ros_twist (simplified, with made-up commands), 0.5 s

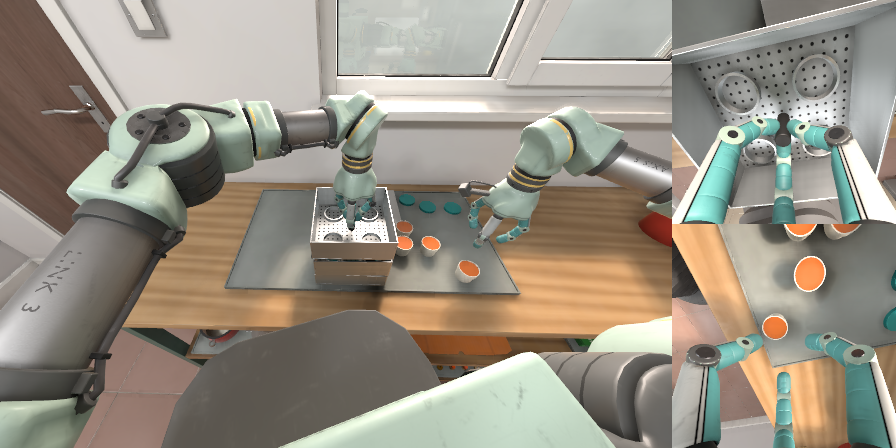R 336 -465 886, 0 0 -100, 47 -88 -1, 56, tips 0 -36 146, 31 18 147, -31 18 147. L 469 -177 896, 0 0 -100, 3 -100 0, 11, tips 0 12 145, 12 -7 146, -12 -7 146. Base. Camera 102 -27 1294, 66 -19 -73, -28 -96 0

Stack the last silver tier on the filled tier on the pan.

right_twist: {linear: {x: 0.000, y: 0.000, z: 0.000}, angular: {x: 0.00, y: 0.00, z: 0.00}}
right_gripper: {position: 0.056}
right_thumb: {thumb_x: 0.000, thumb_y: 0.000, thumb_z: 0.000}
right_index: {index_x: 0.000, index_y: 0.000, index_z: 0.000}
right_middle: {middle_x: 0.000, middle_y: 0.000, middle_z: 0.000}
left_twist: {linear: {x: 0.000, y: 0.000, z: -0.021}, angular: {x: 0.00, y: 0.00, z: 0.00}}
left_gripper: {position: 0.003}
left_thumb: {thumb_x: 0.000, thumb_y: 0.056, thumb_z: 0.037}
left_index: {index_x: 0.068, index_y: -0.038, index_z: 0.058}
left_middle: {middle_x: -0.068, middle_y: -0.040, middle_z: 0.058}
cmd_vel: {linear: {x: 0.000, y: 0.000}, angular: {z: 0.000}}
